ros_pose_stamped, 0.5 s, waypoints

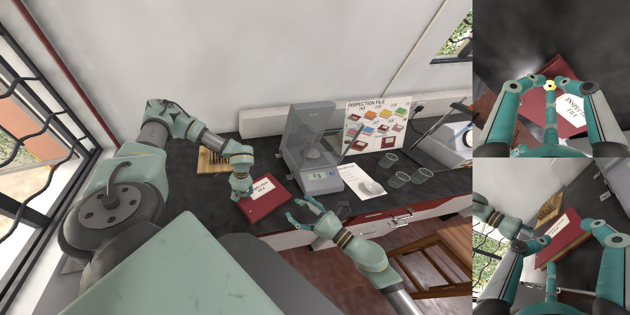R 465 88 979, 20 97 -15, 16 -19 -97, 69, tips 0 -8 147, 53 28 147, -51 30 147. L 367 298 922, 0 0 -100, 42 91 0, 15, tips 0 14 146, 15 -9 146, -12 -8 146. Base. Head 43 45. Camera 85 57 1529, 51 48 -71, 68 -73 0
right_pose: {position: {x: 0.4654, y: 0.0883, z: 0.9790}, orientation: {x: -0.760, y: 0.005, z: -0.129, w: 0.637}}
right_gripper: {position: 0.0692}
right_thumb: {thumb_x: 0.0000, thumb_y: -0.0080, thumb_z: 0.1468}
right_index: {index_x: 0.0534, index_y: 0.0282, index_z: 0.1466}
right_middle: {middle_x: -0.0512, middle_y: 0.0300, middle_z: 0.1469}
left_pose: {position: {x: 0.3671, y: 0.2976, z: 0.9218}, orientation: {x: -0.215, y: -0.977, z: -0.001, w: 0.001}}
left_gripper: {position: 0.0146}
left_thumb: {thumb_x: 0.0000, thumb_y: 0.0140, thumb_z: 0.1461}
left_index: {index_x: 0.0150, index_y: -0.0089, index_z: 0.1461}
left_middle: {middle_x: -0.0124, middle_y: -0.0076, middle_z: 0.1456}
base: {forward: 0.0000, left: 0.0000, turn_left: 0.000}
head: {pan: 0.750, tilt: 0.787}

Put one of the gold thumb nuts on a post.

right_pose: {position: {x: 0.4653, y: 0.0884, z: 0.9791}, orientation: {x: -0.760, y: 0.005, z: -0.129, w: 0.637}}
right_thumb: {thumb_x: 0.0000, thumb_y: -0.0080, thumb_z: 0.1471}
right_index: {index_x: 0.0533, index_y: 0.0278, index_z: 0.1466}
right_middle: {middle_x: -0.0514, middle_y: 0.0303, middle_z: 0.1469}
left_pose: {position: {x: 0.3673, y: 0.2951, z: 0.9212}, orientation: {x: -0.779, y: -0.627, z: 0.000, w: 0.000}}
left_gripper: {position: 0.0002}
left_thumb: {thumb_x: 0.0010, thumb_y: 0.0006, thumb_z: 0.1393}
left_index: {index_x: -0.0047, index_y: 0.0030, index_z: 0.1343}
left_middle: {middle_x: 0.0037, middle_y: -0.0003, middle_z: 0.1364}
base: {forward: 0.0000, left: 0.0001, turn_left: -0.001}
